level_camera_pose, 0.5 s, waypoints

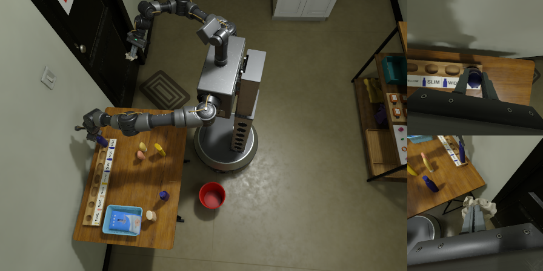R -521 1326 1087, -45 71 -55, -88 -24 41, 2. L -758 1486 602, -34 94 6, 21 1 98, 27. Base. Camera 2344, -5 93 37, 100 5 0
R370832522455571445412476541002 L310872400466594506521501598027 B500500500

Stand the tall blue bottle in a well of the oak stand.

R370832522455571445412476541000 L310874400466594506522502597015
